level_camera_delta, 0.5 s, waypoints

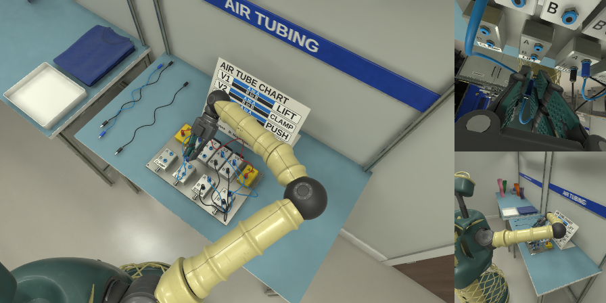R -143 1056 495, -48 61 -63, 80 1 -60, 12. Base. Camera 1191, 0 90 43, 100 0 0

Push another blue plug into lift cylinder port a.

R500527501500500500488 B500500500
